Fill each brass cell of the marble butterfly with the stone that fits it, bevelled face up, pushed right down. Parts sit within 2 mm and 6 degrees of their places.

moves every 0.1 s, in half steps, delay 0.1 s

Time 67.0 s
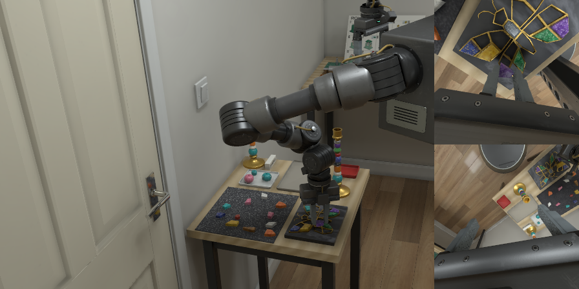C525 R608629663500600500422500437110e651547707 L561738600500600500600500495026e502644589

L521512493500520500500
L506504498
hold
hold
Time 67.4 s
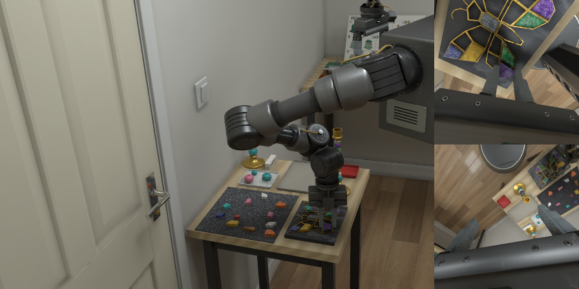C525 R608629663500600500422500437110e651547707 L562739600500600500599500490026e504647591

L500506500
L500512500
L500514500
L500510500
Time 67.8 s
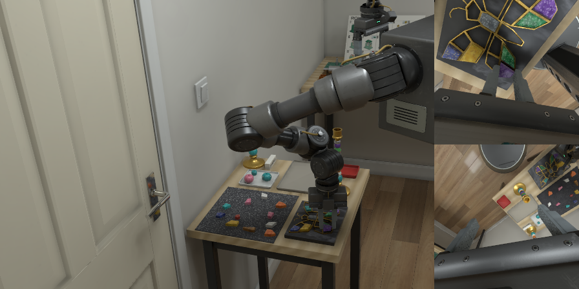C525 R608629663500600500422500437110e651547707 L562741600500600500599500490026e504649589

L500510500
L500510500
L500506500
L500502500
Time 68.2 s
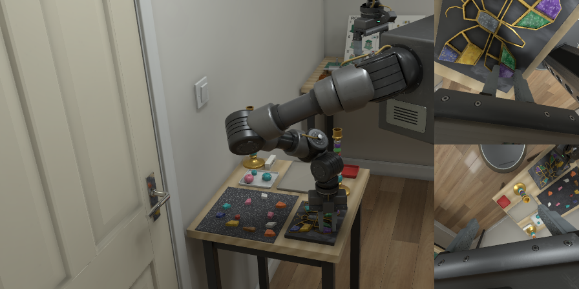C525 R608629663500600500422500438110e651547707 L562742600500600500599500490026e504650588

hold
hold
L500500500
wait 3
L500500500500500500512
hold
hold
